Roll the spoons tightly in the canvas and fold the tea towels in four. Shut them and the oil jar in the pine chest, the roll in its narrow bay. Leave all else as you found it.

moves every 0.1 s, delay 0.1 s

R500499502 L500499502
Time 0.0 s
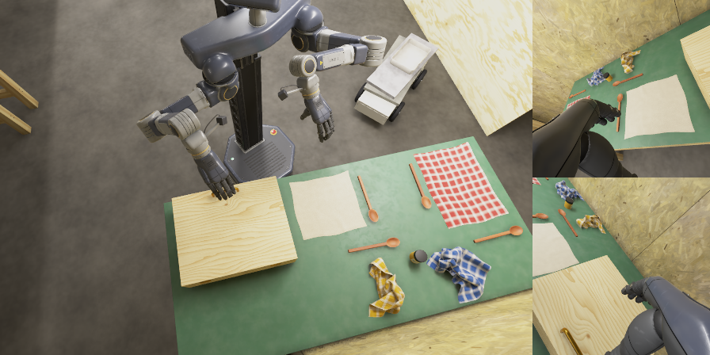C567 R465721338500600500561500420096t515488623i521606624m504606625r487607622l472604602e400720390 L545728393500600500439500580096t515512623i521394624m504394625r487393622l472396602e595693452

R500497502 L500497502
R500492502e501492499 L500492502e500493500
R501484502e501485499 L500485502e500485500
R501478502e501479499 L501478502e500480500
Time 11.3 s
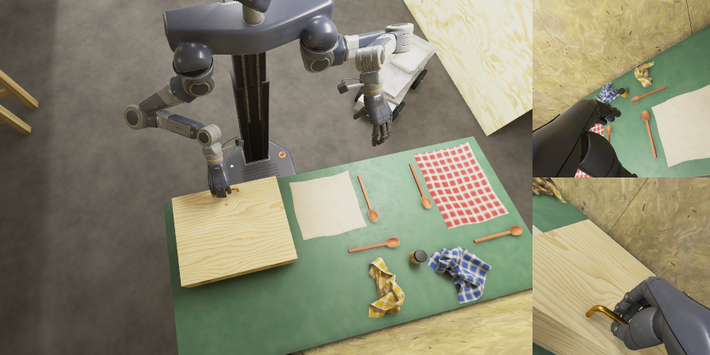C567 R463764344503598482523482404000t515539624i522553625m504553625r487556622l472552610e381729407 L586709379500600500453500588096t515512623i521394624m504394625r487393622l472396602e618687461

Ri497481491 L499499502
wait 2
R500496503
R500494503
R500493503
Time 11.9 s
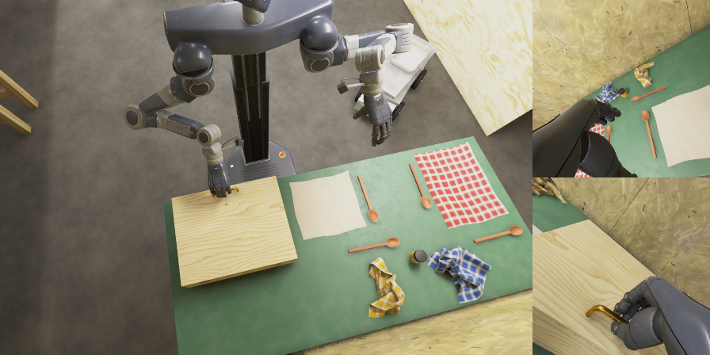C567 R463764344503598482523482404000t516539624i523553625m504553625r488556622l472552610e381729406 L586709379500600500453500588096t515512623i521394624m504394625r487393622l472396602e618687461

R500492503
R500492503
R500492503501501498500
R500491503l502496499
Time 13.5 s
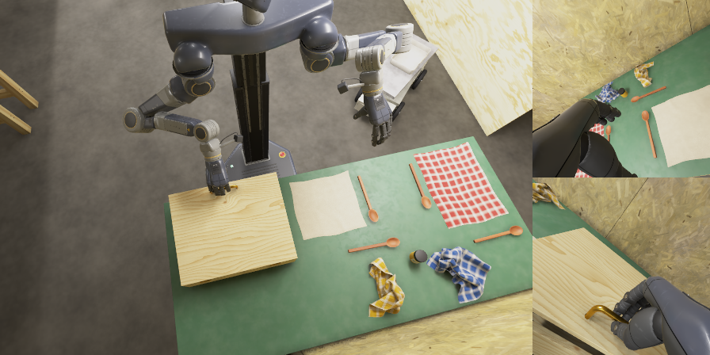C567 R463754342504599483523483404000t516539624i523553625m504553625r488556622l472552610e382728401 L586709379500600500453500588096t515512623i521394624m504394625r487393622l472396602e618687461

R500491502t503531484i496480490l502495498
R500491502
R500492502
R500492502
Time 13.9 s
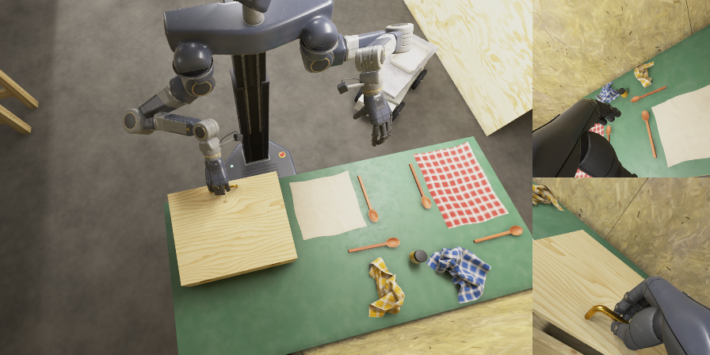C567 R463752342504599483523483404000t516539624i523553625m504553625r488556622l472552610e382727399 L586709379500600500453500588096t515512623i521394624m504394625r487393622l472396602e618687461

R500493502
hold
hold
hold
R500495503
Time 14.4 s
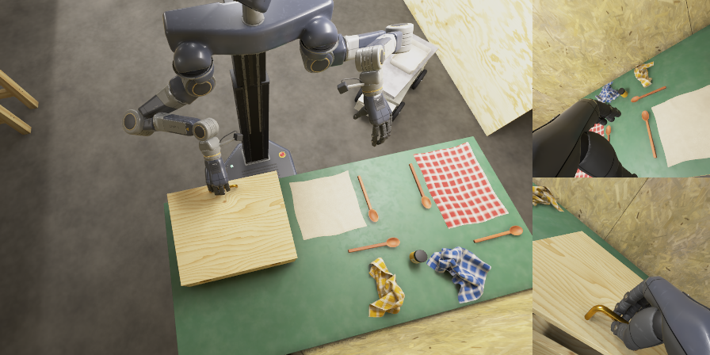C567 R463751342504599483523483404000t515539624i523553625m504553625r488556622l472552610e382727398 L586709379500600500453500588096t515512623i521394624m504394625r487393622l472396602e618687461

R500493502
R500492501e500497494
R500492501501502499500e501497491
R500492500e502498492
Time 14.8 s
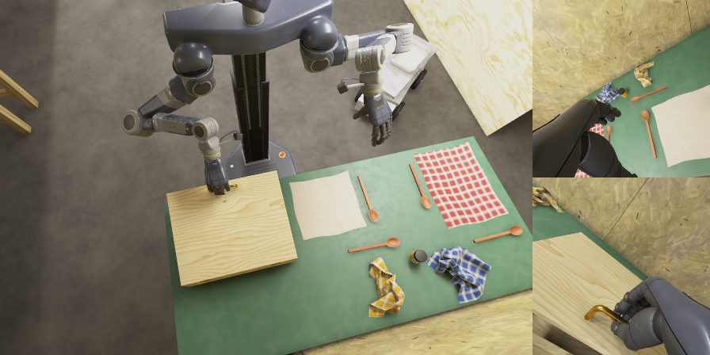C567 R464749341504599484523483404000t516539624i523553625m504553625r488556621l472552610e382726396 L586709379500600500453500588096t515512623i521394624m504394625r487393622l472396602e618687461

R500492500e502499494
R500491500e501499494
R500492501
R500492500501501498500
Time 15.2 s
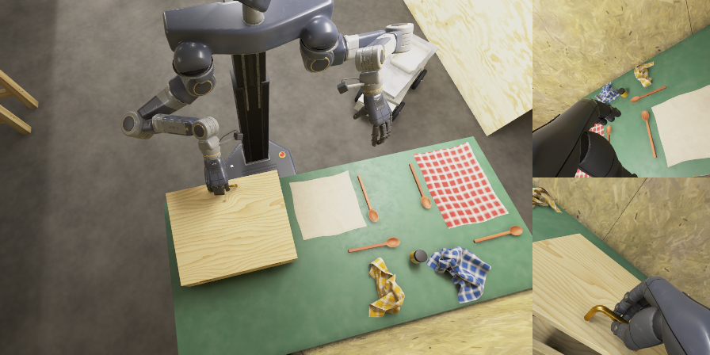C567 R464746340504599484523484404000t515539624i522552625m504552625r488556621l472553610e383725393 L586709379500600500453500588096t515512623i521394624m504394625r487393622l472396602e618687461

R500492500t504531485m500492496r500496498l503494497
R500491500
R500492500
R500492500
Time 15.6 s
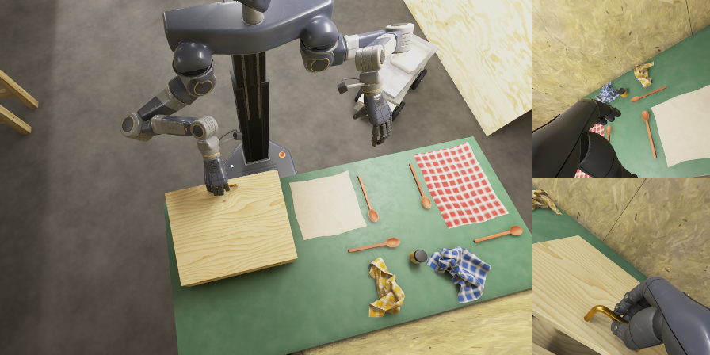C567 R464744339504599486523485404000t515539624i522552625m503552625r487556621l472553610e383724391 L586709379500600500453500588096t515512623i521394624m504394625r487393622l472396602e618687461

R500492500501502500500
R500492500
R500492500
R500491500500501499500
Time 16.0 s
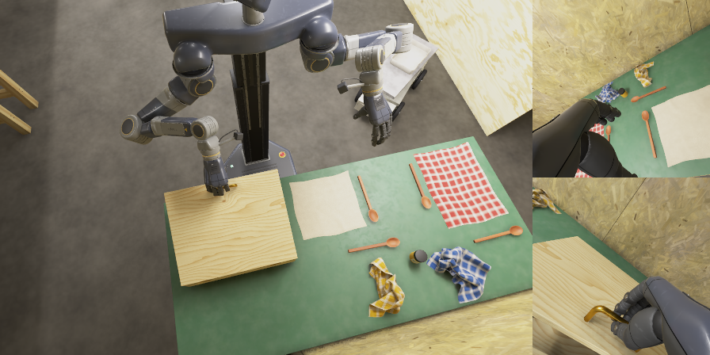C567 R464742338503599487522486404000t515539624i522552625m503551625r487555621l472553610e384723388 L586709379500600500453500588096t515512623i521394624m504394625r487393622l472396602e618687461

R500491500
R500492500
R500492500500501499500
R500492500
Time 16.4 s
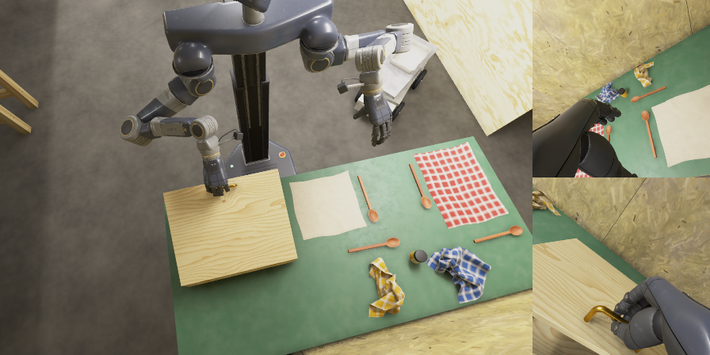C567 R464740337504599487523487404000t515539624i522552625m503551625r487555621l472553610e385722386 L586709379500600500453500588096t515512623i521394624m504394625r487393622l472396602e618687461

R500491500
R500491500501502499500
R500492500
R500492500
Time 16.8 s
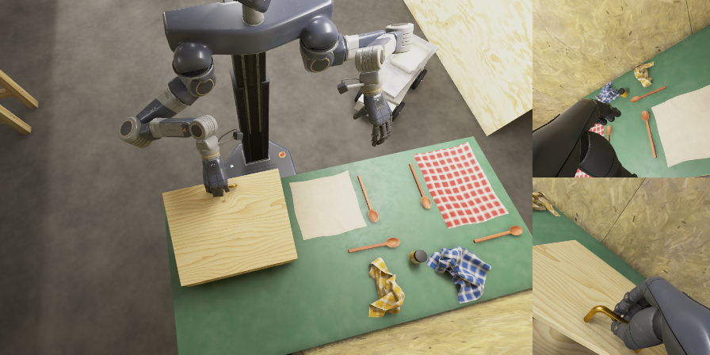C567 R465738336504599489522488403000t515539624i522552625m503551625r487555621l472553610e385720383 L586709379500600500453500588096t515512623i521394624m504394625r487393622l472396602e618687461

R500491500500501500500
R500491500
R500492500500501499500
R500492500
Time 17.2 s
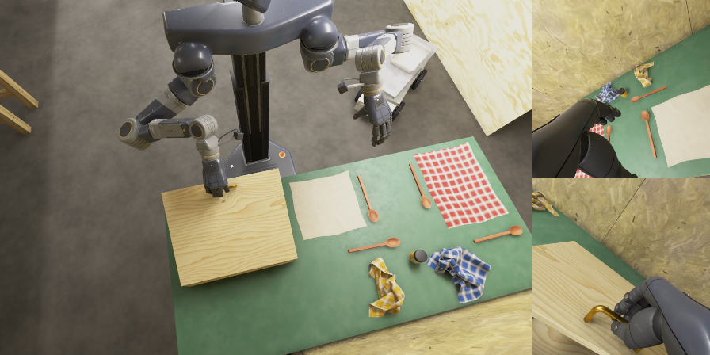C567 R465735335503599489523489403000t515539624i522552625m503551625r487555621l472553610e386719381 L586709379500600500453500588096t515512623i521394624m504394625r487393622l472396602e618687461

R500491500500501499500
R500491500
R500491499501502499500
R500492500
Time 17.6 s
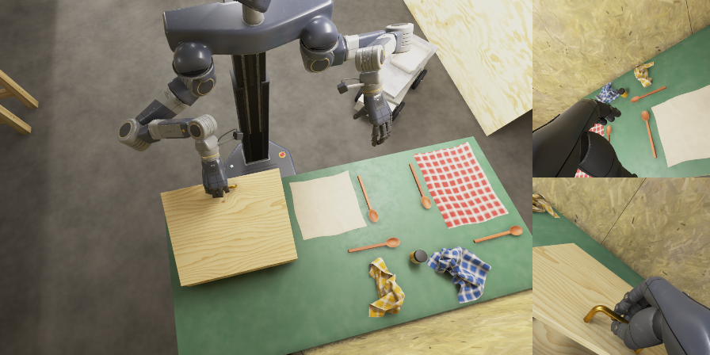C567 R465733334503599490523490403000t515539624i522552625m503551625r487555621l472553610e387717378 L586709379500600500453500588096t515512623i521394624m504394625r487393622l472396602e618687461

R499492500500501500500
R499491500
R500491499
R500491499500502499500e501492493
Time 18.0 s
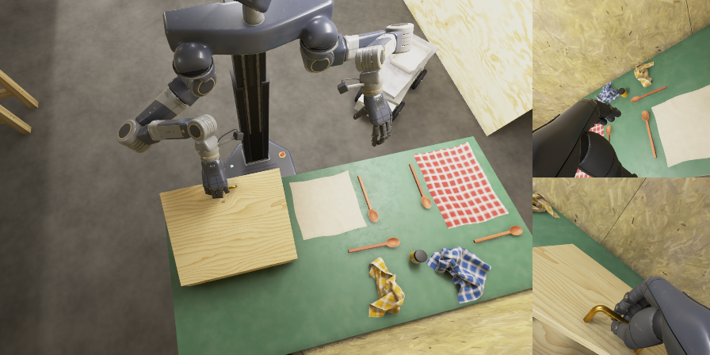C567 R466731333503600491523491403000t516540624i522552625m503551625r487555621l472553610e387716377 L586709379500600500453500588096t515512623i521394624m504394625r487393622l472396602e618687461

R499492499t503530485r501497499l502494497
R500492499501501499500
R500491499
R499491499
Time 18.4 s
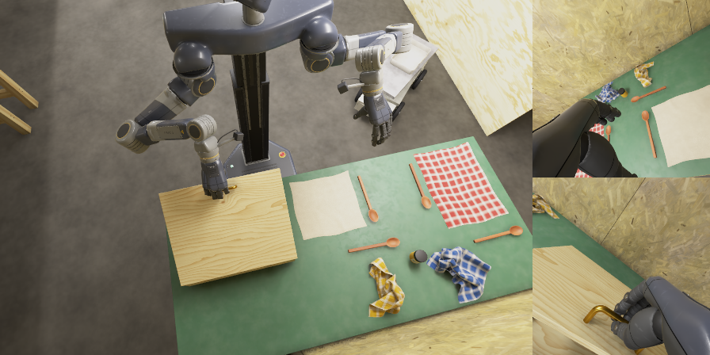C567 R466729331503600492523492403000t515540624i522552625m503551625r488555621l472553609e387713375 L586709379500600500453500588096t515512623i521394624m504394625r487393622l472396602e618687461

R499492499
R499491499500502500500
R499491499
R500492498
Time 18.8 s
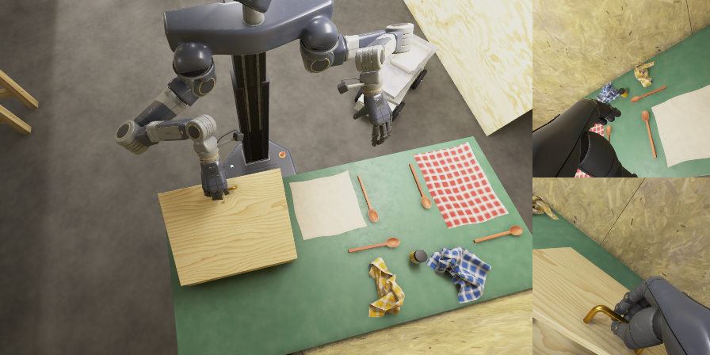C567 R466727330503600493523493403000t515540624i522552625m503551625r488555621l472553609e388712373 L586709379500600500453500588096t515512623i521394624m504394625r487393622l472396602e618687461

R500492498
R499492498500501499500
R499492498
R500492498500502500500
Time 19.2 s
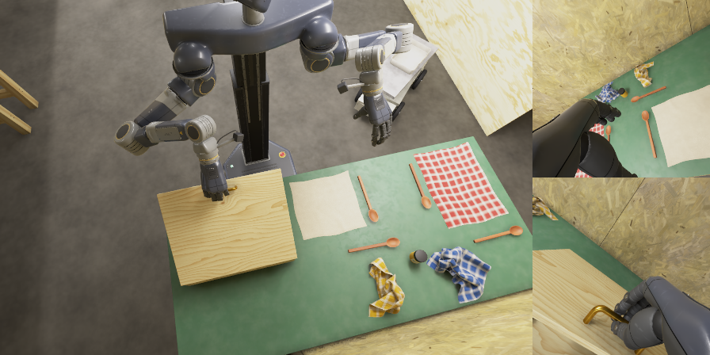C567 R466725328503600494523493403000t515540624i522551625m503551625r488555621l472553609e389710371 L586709379500600500453500588096t515512623i521394624m504394625r487393622l472396602e618687461

R500492498501502500500
R499491498
R499492498
R499492499
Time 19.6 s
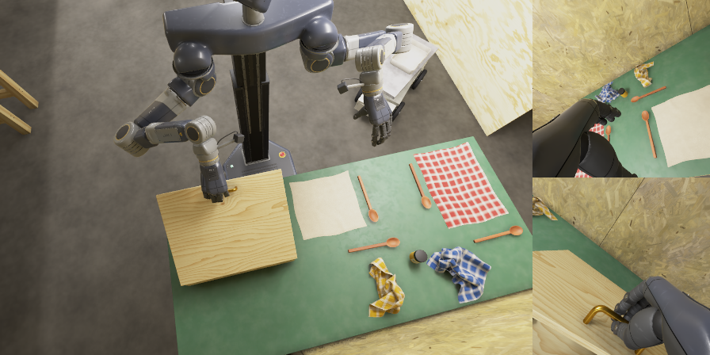C567 R467723327502600495523495403000t515540624i522551625m503550625r488555621l472553609e390708369 L586709379500600500453500588096t515512623i521394624m504394625r487393622l472396602e618687461

R499492498
R499492498
R499492498500501500500
R499492498
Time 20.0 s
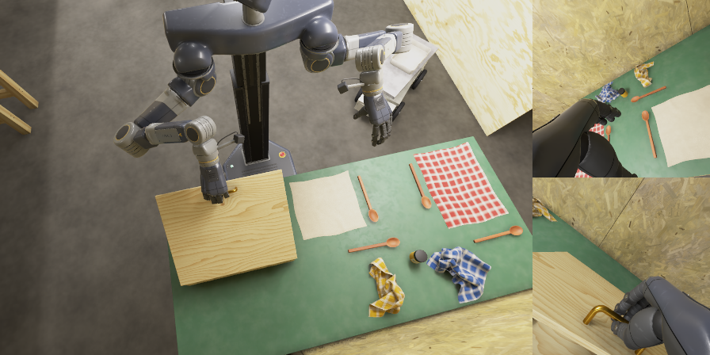C567 R467721325502600495523495403000t515540624i522551625m503550624r488555621l472553609e391707368 L586709379500600500453500588096t515512623i521394624m504394625r487393622l472396602e618687461

R499491498501502499500
R499491498
R499492498
R499492498i497481490r500498500l503493497
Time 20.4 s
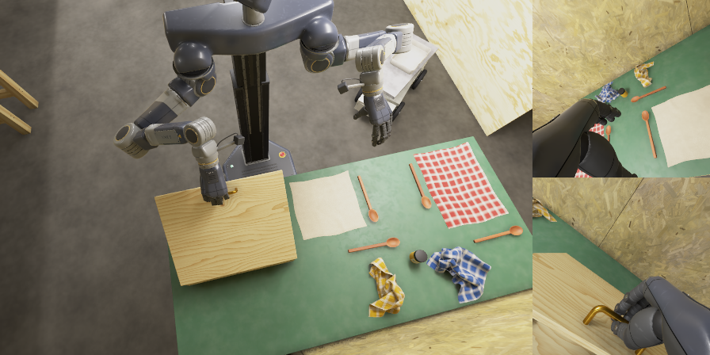C567 R468719323502600497523497403000t515540624i522551625m503550624r488555621l472553609e392705366 L586709379500600500453500588096t515512623i521394624m504394625r487393622l472396602e618687461

R499491498500501500500
R499491498
R499492498i498482491r500497499
R499492498500502500500
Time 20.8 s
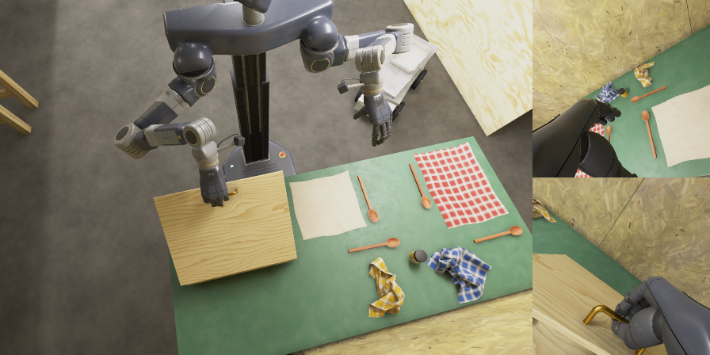C567 R468717322502600498523497403000t515540623i521551625m503550624r488555622l472553609e393704365 L586709379500600500453500588096t515512623i521394624m504394625r487393622l472396602e618687461

R499492497
R499492497
R499492498500502499500e502492497
R499492497
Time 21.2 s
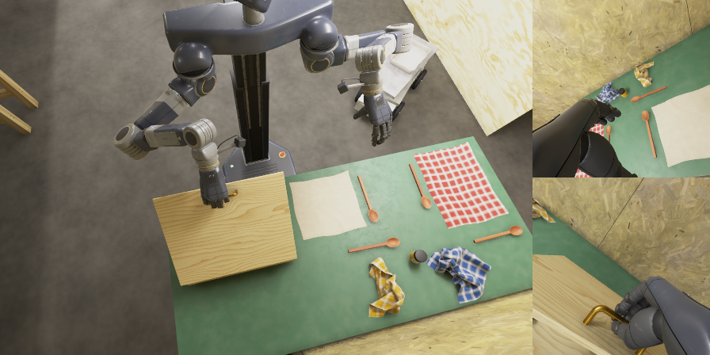C567 R468716320501600499523498403000t515540623i521551625m503550624r488554622l472553609e394702364 L586709379500600500453500588096t515512623i521394624m504394625r487393622l472396602e618687461

R499492497
R499492497500501500500
R499491497
R499491497
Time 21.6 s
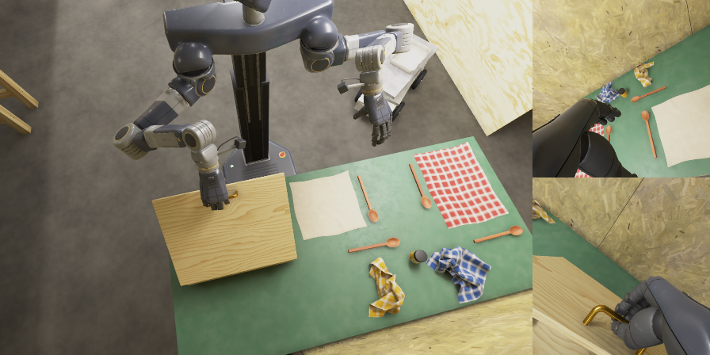C567 R469714318501600499524499403000t515540623i521551625m503550624r488554622l472553609e394700363 L586709379500600500453500588096t515512623i521394624m504394625r487393622l472396602e618687461

R499492498500502499500
R499492498
R499492498500502500500
R499491497m502495497r500497499
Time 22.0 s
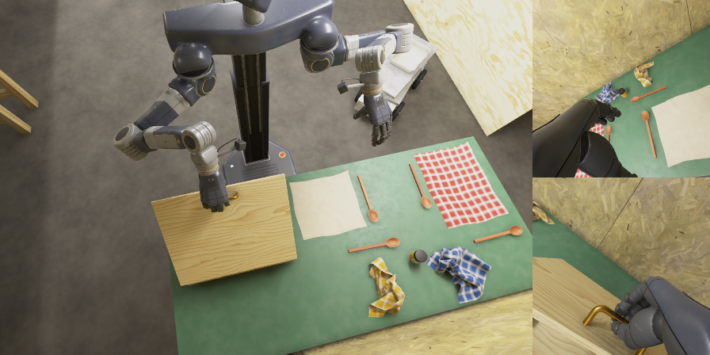C567 R469713316501600500523500403000t515540623i521551625m503550624r488554622l472553609e396699361 L586709379500600500453500588096t515512623i521394624m504394625r487393622l472396602e618687461

R499491497
R499492498m501496498
R499492498500501499500m500498499
R499491497
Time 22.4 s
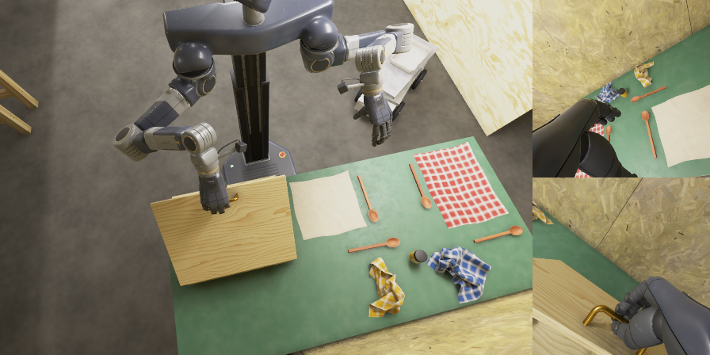C567 R470711314501600501523501403000t515540623i521551625m505550624r487554622l472553609e396698360 L586709379500600500453500588096t515512623i521394624m504394625r487393622l472396602e618687461

R499491497500502500500
R499492497500502500500
R499492497
R499491497
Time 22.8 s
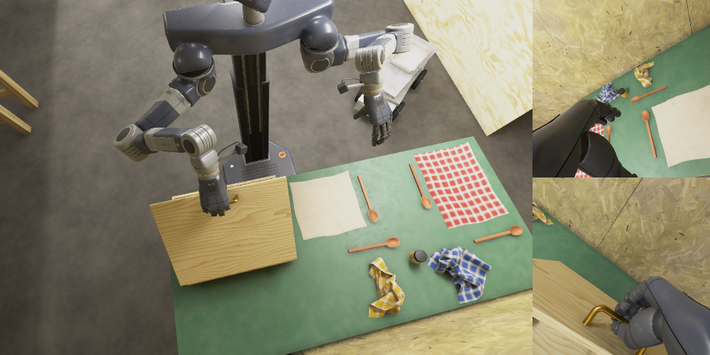C567 R470710312500600502523502403000t515540623i521551625m505551625r487554622l472553609e398696359 L586709379500600500453500588096t515512623i521394624m504394625r487393622l472396602e618687461

R499491497500502500500
R499492497t503529486r501496499
R500492497
R500491497500502499500
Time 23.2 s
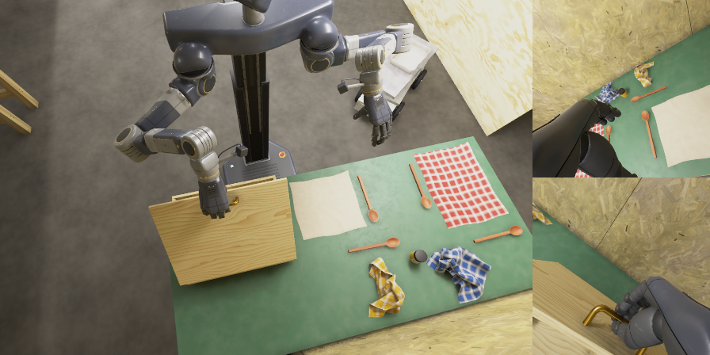C567 R470708311500600503523503403000t515540623i521551625m505551625r488554622l472553609e399695358 L586709379500600500453500588096t515512623i521394624m504394625r487393622l472396602e618687461

R500492497
R500492497
R500492497
R500492496500501500500
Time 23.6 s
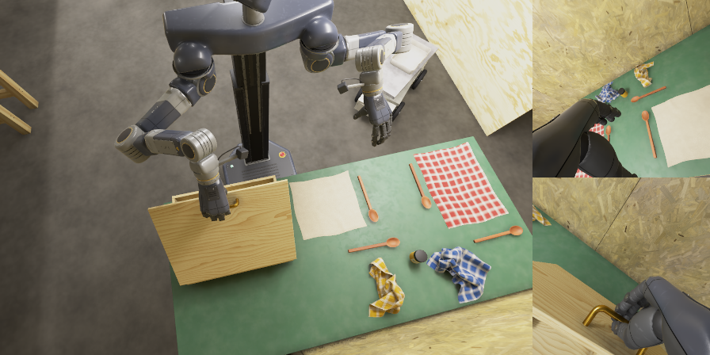C567 R471707308500600504523504403000t515540623i521551625m505551625r488553622l472553609e400694357 L586709379500600500453500588096t515512623i521394624m504394625r487393622l472396602e618687461

R500492496r500495498
R500489497
R499489497500502499500
R500490498
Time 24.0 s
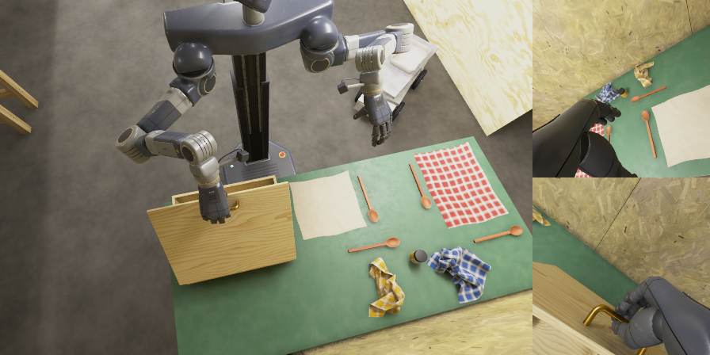C567 R471705306500600505523505403000t515541623i521552625m505551625r487553622l472553609e402692356 L586709379500600500453500588096t515512623i521394624m504394625r487393622l472396602e618687461

R501491498
R500491499e501493499
hold
hold
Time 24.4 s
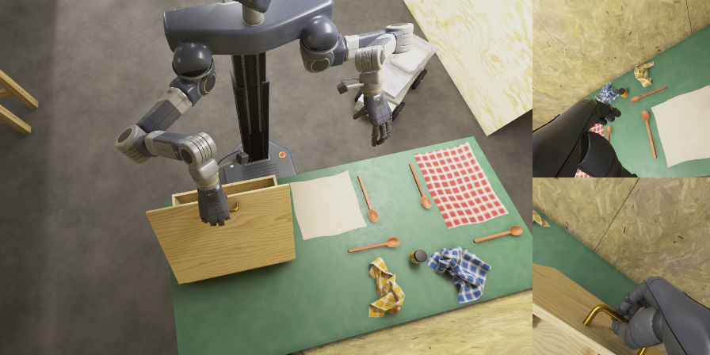C567 R471704304500600506523505403000t515541623i521552625m505551625r487553622l472553609e402691355 L586709379500600500453500588096t515512623i521394624m504394625r487393622l472396602e618687461

hold
Rt504528486m500498499r501494498
R500494503
R500494505 B502500500
R500494507 B504500500
R500494508r502493497 B506500500
